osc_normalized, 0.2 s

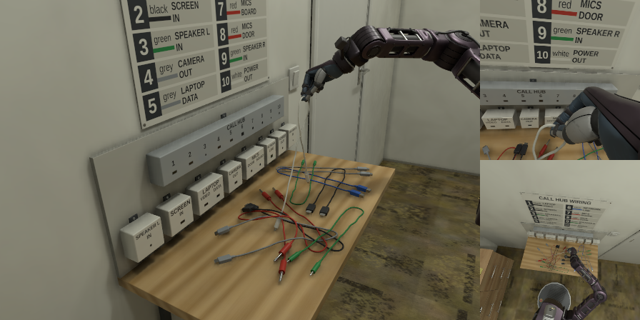R 560 51 1185, 10 57 -81, 99 -16 1, 0, tips 12 37 104, 14 44 105, 5 38 53, -9 36 47, -18 35 42. Base. Camera -29 822 1422, 69 -61 -40, -68 -73 -5

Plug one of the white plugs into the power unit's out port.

[-0.025, 0.057, 0.190, 0.031, -0.004, -0.080, 1.00, 0.000, 0.000, 0.000, 0.000, 0.000, 0.000, 0.000, 0.000, 0.000, 0.000, 0.000, 0.000, 0.000, 0.000, 0.000, 0.000, 0.000, 0.000]
